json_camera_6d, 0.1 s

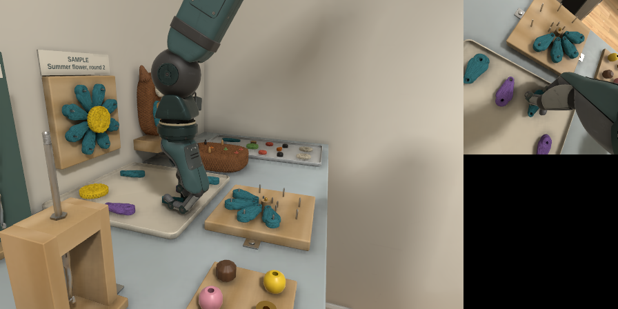R -113 89 546, -53 66 54, 65 72 -24, 0, tips 46 52 117, 21 42 63, 5 39 110. Base. Camera 259, 3 -96 -29
{"arm": {"position": [-0.113, 0.089, 0.546], "rotation": [0.540, -0.225, 0.811, 0.654, 0.719, -0.236], "gripper": 0.000, "thumb": [0.046, 0.052, 0.117], "index": [0.021, 0.042, 0.063], "middle": [0.005, 0.039, 0.110]}, "base": [0.000, 0.000, 0.000]}

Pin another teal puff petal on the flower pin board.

{"arm": {"position": [-0.113, 0.075, 0.542], "rotation": [0.542, -0.224, 0.810, 0.653, 0.719, -0.238], "gripper": 0.000, "thumb": [0.043, 0.057, 0.115], "index": [0.021, 0.041, 0.064], "middle": [0.005, 0.041, 0.110]}, "base": [0.000, 0.000, 0.000]}
